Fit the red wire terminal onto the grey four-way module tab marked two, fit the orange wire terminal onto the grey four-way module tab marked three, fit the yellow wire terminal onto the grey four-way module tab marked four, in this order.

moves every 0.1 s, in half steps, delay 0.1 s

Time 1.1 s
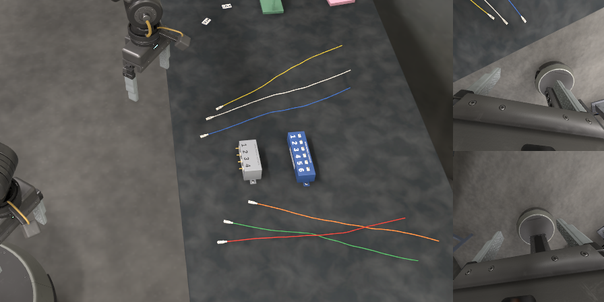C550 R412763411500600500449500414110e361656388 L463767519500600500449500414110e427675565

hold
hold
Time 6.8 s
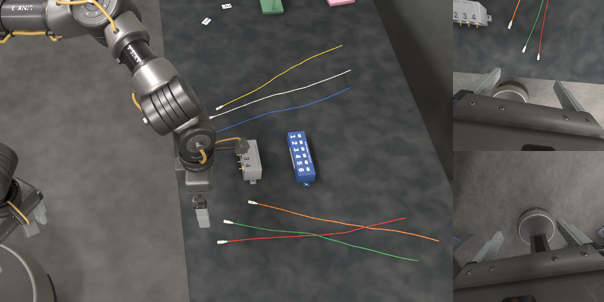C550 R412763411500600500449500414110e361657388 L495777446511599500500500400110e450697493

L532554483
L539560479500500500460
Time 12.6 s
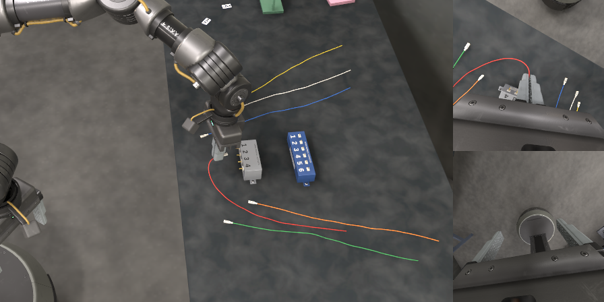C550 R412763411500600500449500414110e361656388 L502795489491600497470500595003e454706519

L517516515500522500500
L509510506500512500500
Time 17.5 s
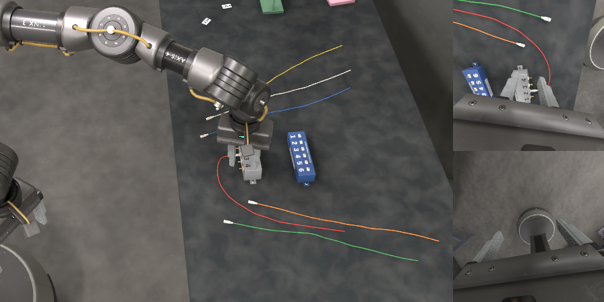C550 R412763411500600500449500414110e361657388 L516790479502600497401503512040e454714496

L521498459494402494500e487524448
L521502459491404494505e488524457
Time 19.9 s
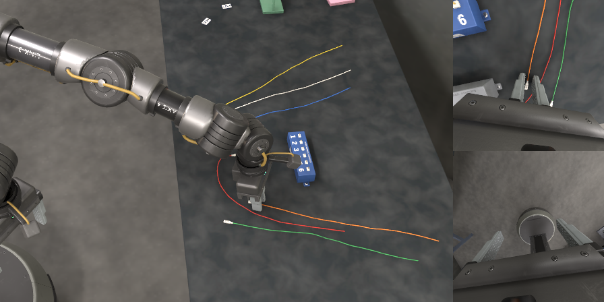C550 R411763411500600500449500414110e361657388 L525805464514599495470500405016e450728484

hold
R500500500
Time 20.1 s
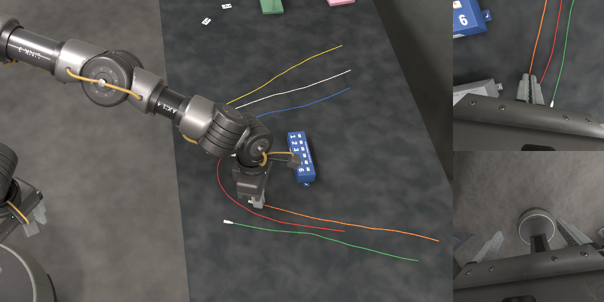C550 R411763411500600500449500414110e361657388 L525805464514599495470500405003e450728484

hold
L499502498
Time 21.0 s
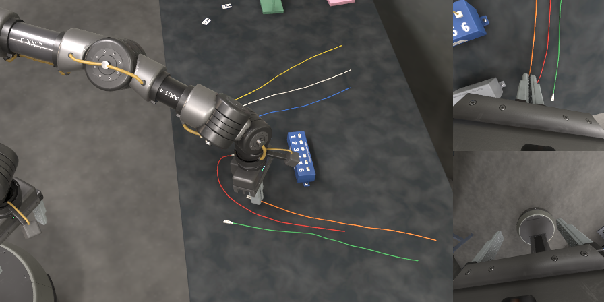C550 R412763411500600500449500414110e361657388 L523800465514599493457500410003e452722487

L470458520501570502500e511456560
L470466523501578502500e510470558
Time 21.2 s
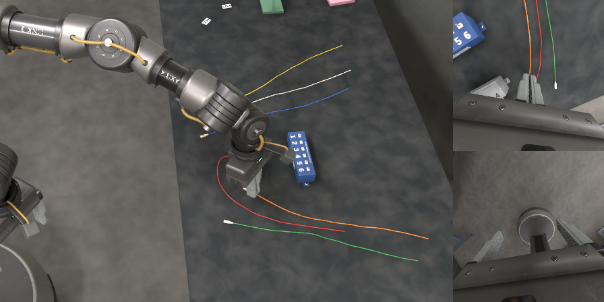C550 R411763411500600500449500414110e361657388 L520796466512599491439500421003e453716493

L468476524501582502500e505472554
L467482527501582502500e504478548
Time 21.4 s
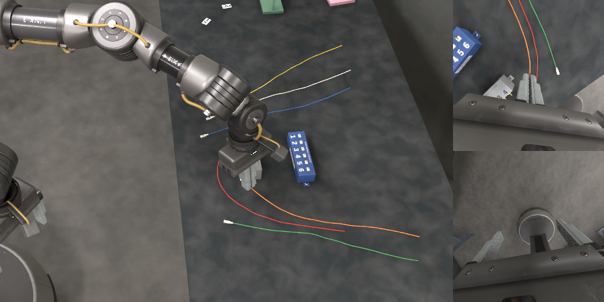C550 R412763411500600500449500414110e361656388 L517793468509599489420500440003e454713499

L469488528501582502500
L469490528501582502500
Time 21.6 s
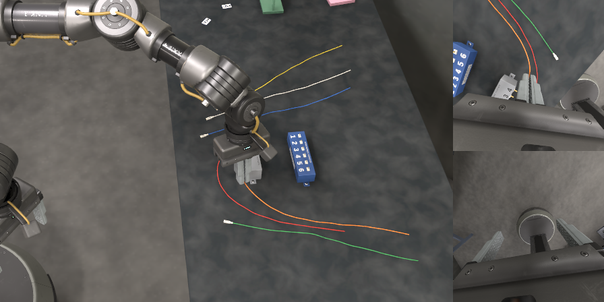C550 R412763411500600500449500414110e361657388 L514791471505599487407500464003e454710505

L470496527501582502500e501486533
L474496530500584500500e501494526
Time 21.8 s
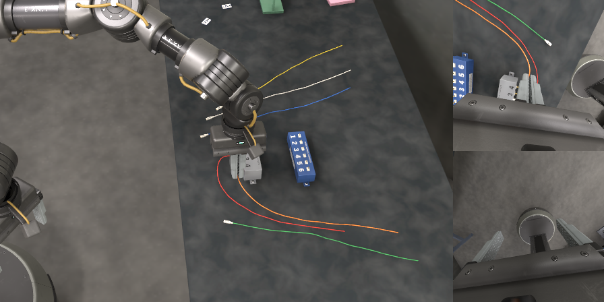C550 R412763411500600500449500414110e361657388 L511791474501599487400500491003e455708508

L474500530500584500500e500496522
L477500530502582499500e499492513
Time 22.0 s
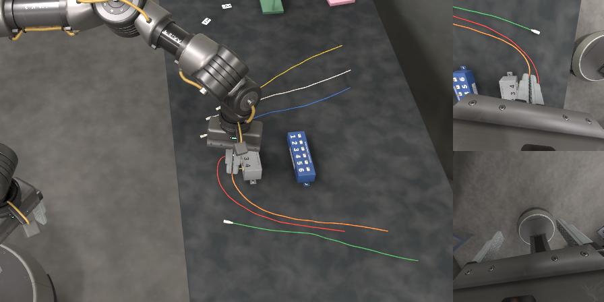C550 R411763411500600500449500414110e361657388 L509791476498599487401500512003e455707511

L477502527502582499500e499492506
L482504527502582499500e499496503
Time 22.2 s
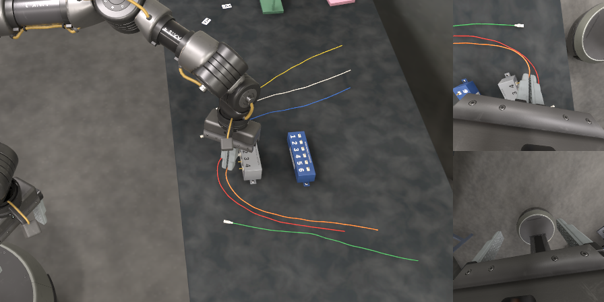C550 R412763411500600500449500414110e361657388 L507791480494599489411500545003e454706513

L484508526500582500500e501502497
L490514524500580500500e500506490
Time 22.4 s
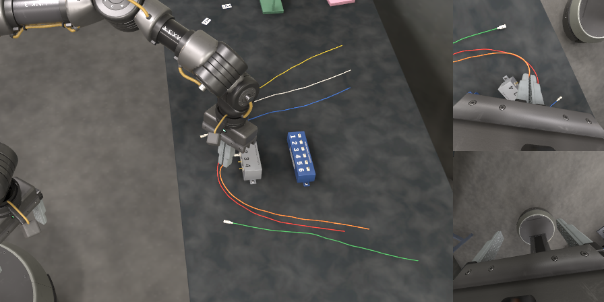C550 R411763411500600500449500414110e361657388 L505791482492599491427500568003e454706514

L495518521500578500500e501508487
L501524519502568499500e501512480
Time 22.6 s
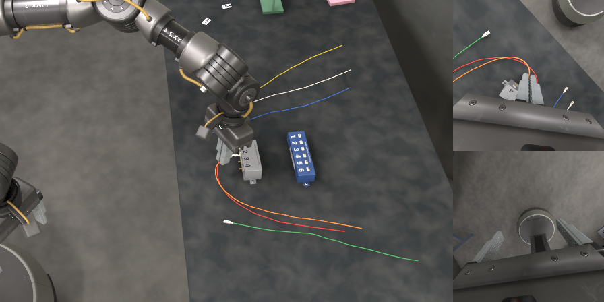C550 R412763411500600500449500414110e361657388 L504793484489599493448500585003e454706513

L504526517500560500500e503522479
L506526513500544500500e503524483
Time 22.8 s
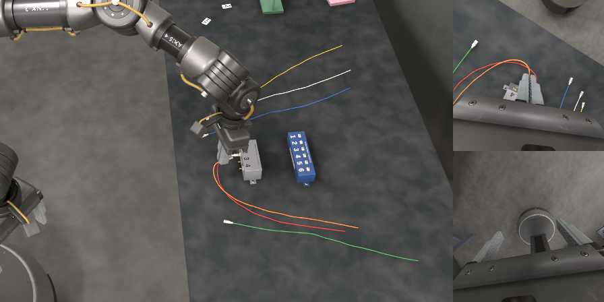C550 R412763411500600500449500414110e361657388 L504795486488599496468500595003e455707511

L507522507500528500500e504526485
L505514504499516498500e499516491
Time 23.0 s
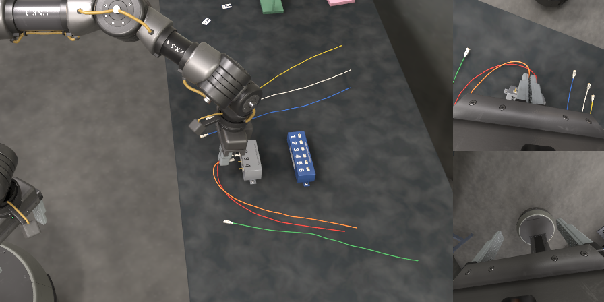C550 R411763411500600500449500414110e361657388 L504797487488599497480500598003e455710509

L504508502e499512496
L501502502500504500500e502508496
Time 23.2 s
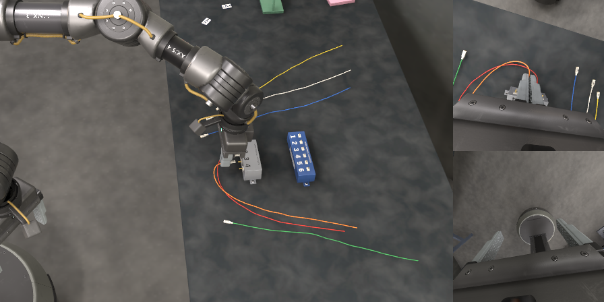C550 R412763411500600500449500414110e361657388 L505799488488599498486500599003e455712508

hold
hold
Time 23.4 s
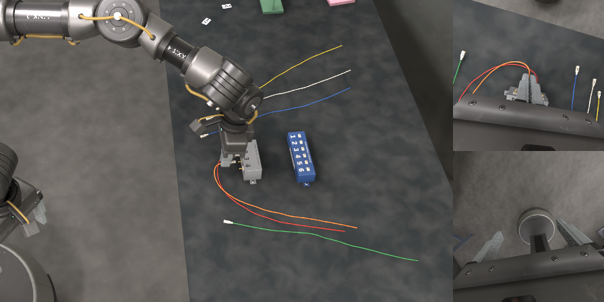C550 R412763411500600500449500414110e361657388 L505799488488599498487500599003e455713508

hold
hold
L503500501500502500500
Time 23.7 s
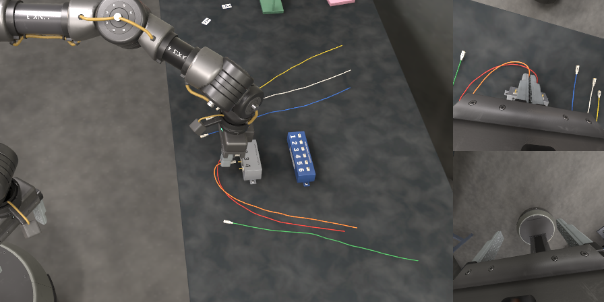C550 R412763411500600500449500414110e361656388 L505799488488599498487500599003e455713507

L504500499502504499500
L507500500
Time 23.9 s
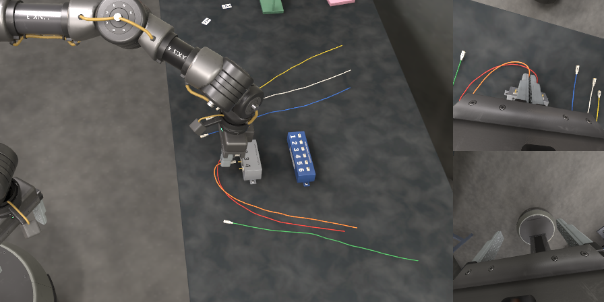C550 R411763411500600500449500414110e361656388 L506799488488599498488500599003e455713507

L507500500
L508500502
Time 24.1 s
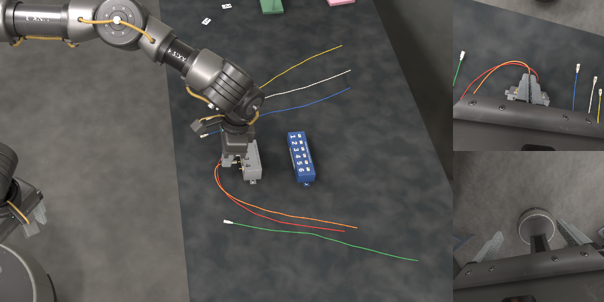C550 R412763411500600500449500414110e361656388 L506799488488599499489500599003e455713506

L508500502
L511500502
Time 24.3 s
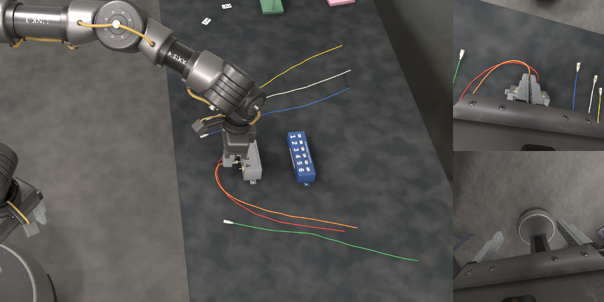C550 R411763411500600500449500414110e361656388 L507799488488599499489500599003e455714504

L513500501
L516500502
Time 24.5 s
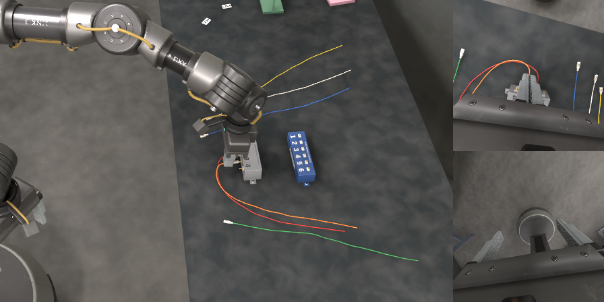C550 R411763411500600500449500414110e361656388 L507799488487599499489500599003e455715503

L518500502
L518500502
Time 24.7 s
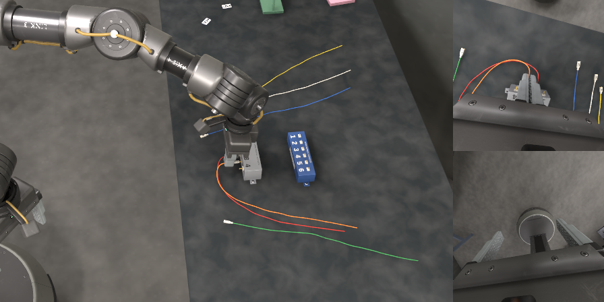C550 R411763411500600500449500414110e361656388 L508799488487599499489500599003e455716501

L518500502499500496500
L517500503e497520485
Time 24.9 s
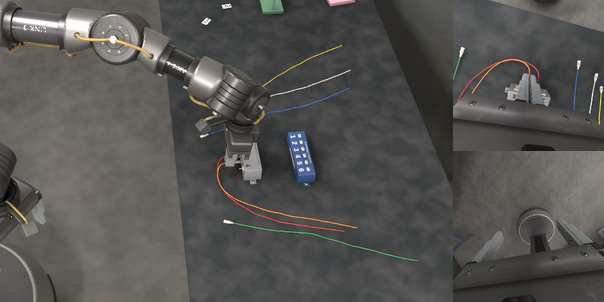C550 R411763411500600500449500414110e361656388 L508799488487599499489500599003e454717500

Le497528478
L508502502
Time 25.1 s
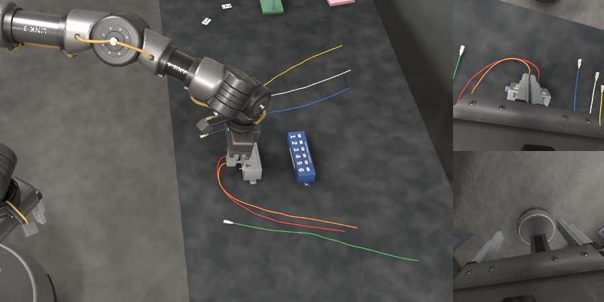C550 R411763411500600500449500414110e361657388 L509799488487599499489500599003e454718499

L503500501e501494512
L500500500501500497500e503484519
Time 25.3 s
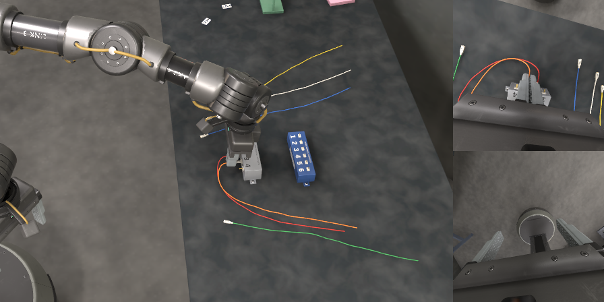C550 R411763411500600500449500414110e361656388 L509799488487599498489500599003e454721497

L497500499e503484519
Le501490512
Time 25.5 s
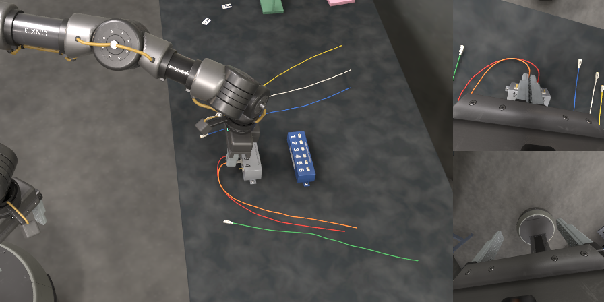C550 R411763411500600500449500414110e361657388 L509799488488599499489500599003e454719499

hold
hold
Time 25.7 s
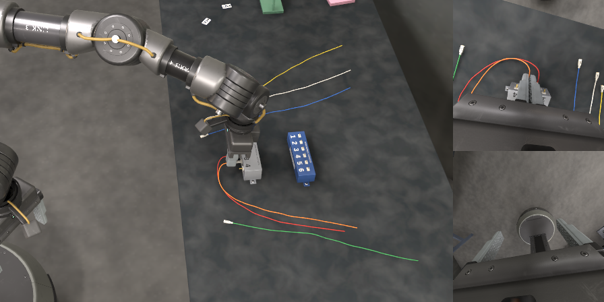C550 R412763411500600500449500414110e361656388 L509799488488599499489500599003e455718500

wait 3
L494500499
hold
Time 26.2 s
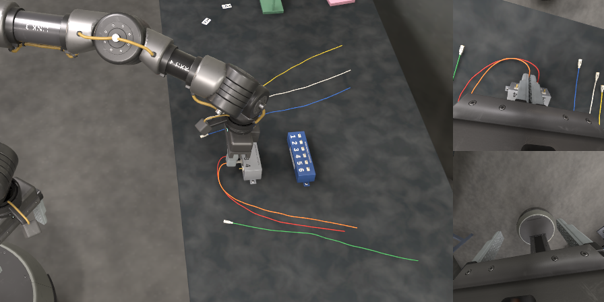C550 R412763411500600500449500414110e361657388 L509799488488599499489500599003e455718500

hold
hold
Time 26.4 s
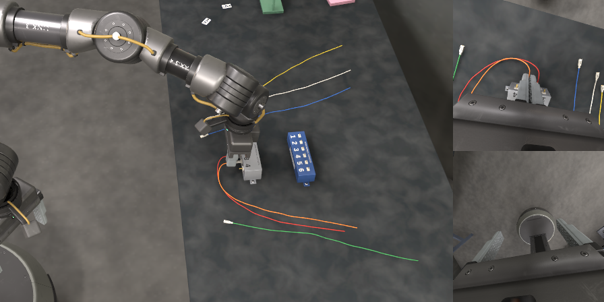C550 R412763411500600500449500414110e361656388 L509799488489599499489500599003e455718501

L494500499499500503510
L494500499499500503509
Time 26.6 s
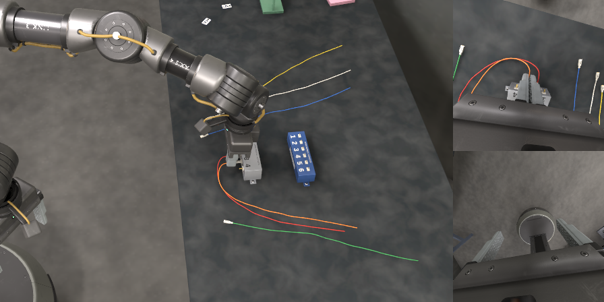C550 R412763411500600500449500414110e361656388 L509799488489599499489500599003e455718501

hold
hold
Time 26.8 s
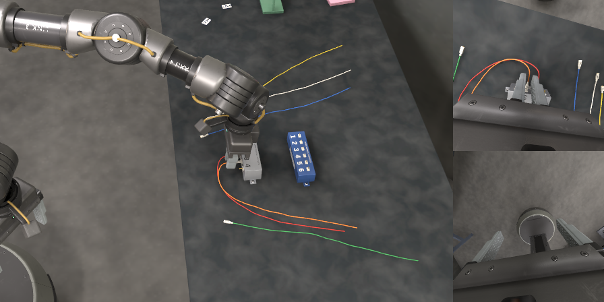C550 R412763411500600500449500414110e361657388 L508799488488599499489500599012e455718500

L501496502
L503490501
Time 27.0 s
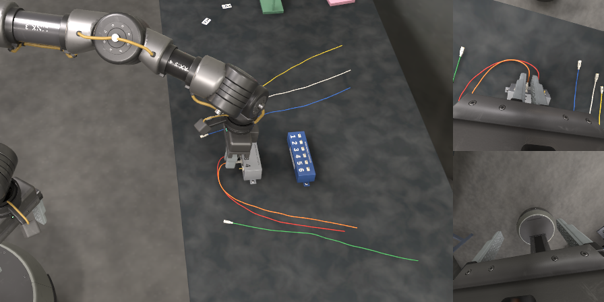C550 R411763411500600500449500414110e361656388 L508799488488599499489500599012e455718500

L504478499
L504466499
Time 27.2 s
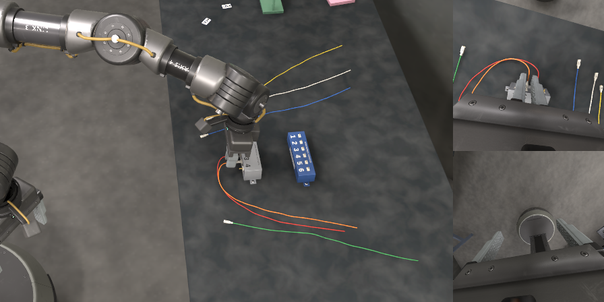C550 R412763411500600500449500414110e361657388 L508798488488599499489500599012e454718500

L502462506499510498503e500466514
L500470517498528497500e501456538
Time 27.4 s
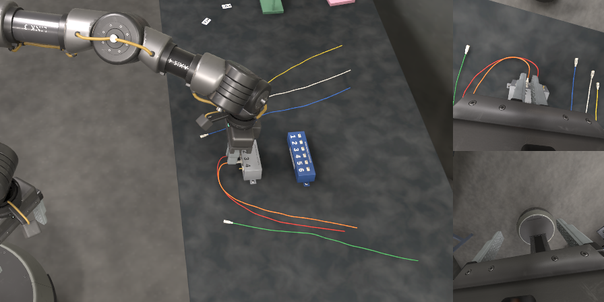C550 R412763411500600500449500414110e361657388 L509794488488599499489500599012e454716499

L498480533495548496507
L497486546495562496500
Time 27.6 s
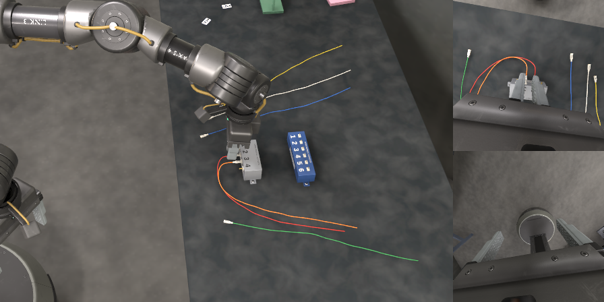C550 R411763411500600500449500414110e361657388 L509792490489599499501501600019e454712502

L495490557494574494506e500468575
L494494567494584494500e499480580
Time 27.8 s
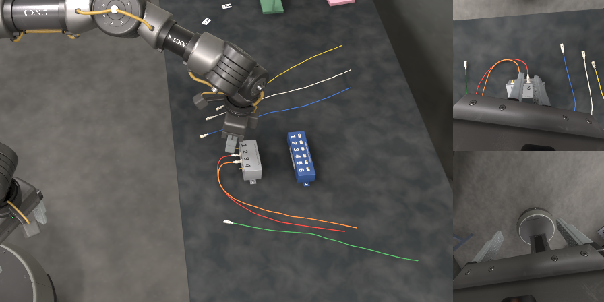C550 R412763411500600500449500414110e361657388 L509791495490599500523503597024e454708508

L493496575494590494507e497486584
L495498578496592493500e493486582
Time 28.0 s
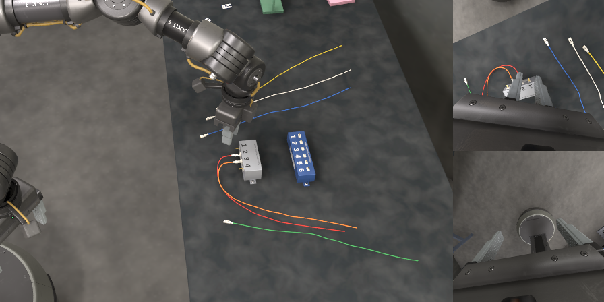C550 R412763411500600500449500414110e361657388 L508790502492600500550504586031e454706516

L495500578497592495506e489490580
L494500577497592495500e488496576
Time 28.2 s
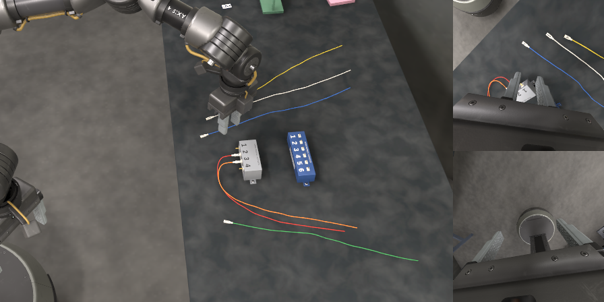C550 R412763411500600500449500414110e361657388 L508790507494600501569504572032e454704525

L494498577498592497507e484496573
L493500579499594496500e485502571
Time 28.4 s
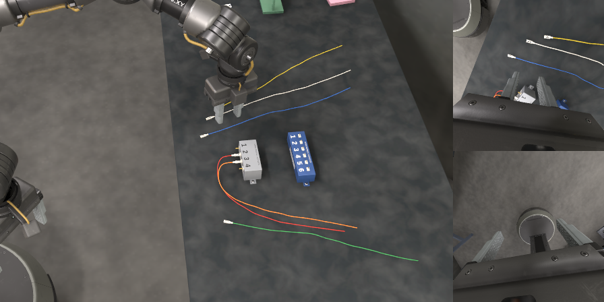C550 R412763411500600500449500414110e361656388 L507790517496600501591503541044e452704532

L494504577501590497505
L495510571501584497500
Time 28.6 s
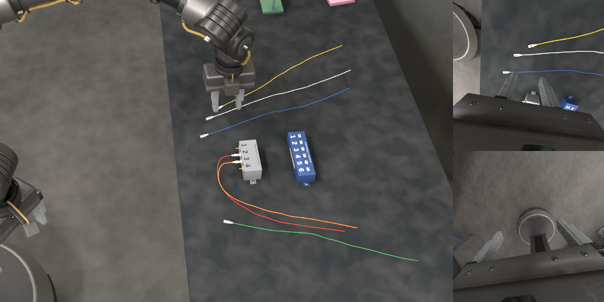C550 R412763411500600500449500414110e361657388 L506790523498600502598502518045e451703539

L497518560501574497500
L495524549501564497500e490512538
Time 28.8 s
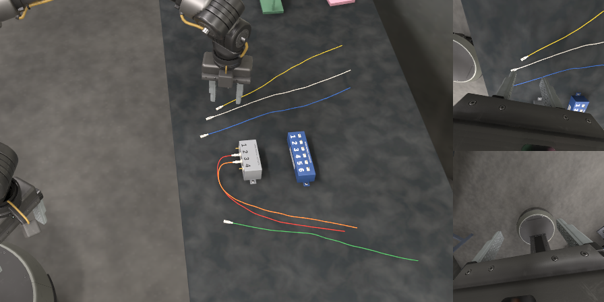C550 R412763411500600500449500414110e361657388 L506791531500600502599501483050e449703544

L496528537502548499500e492524532
L498532526502534499500
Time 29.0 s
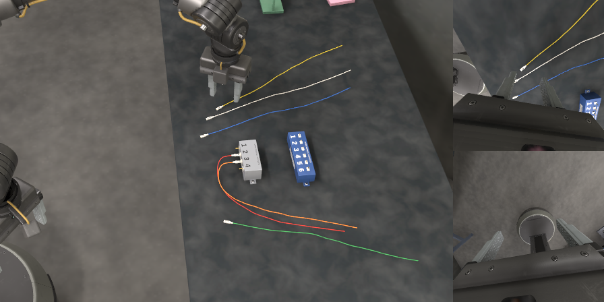C550 R411763411500600500449500414110e361657388 L505794536501600503593500463050e448704548

L500526514502520499503
L500514507
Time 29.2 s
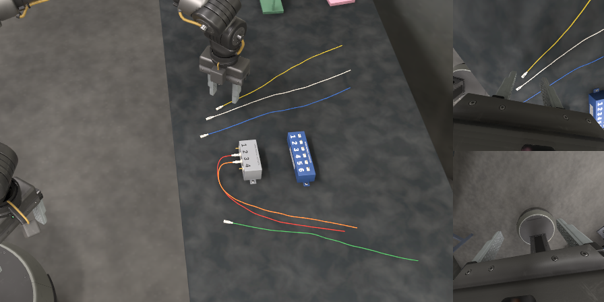C550 R412763411500600500449500414110e361657388 L505797538501600503589500454050e448707550

L498504501
L497500499500500500500
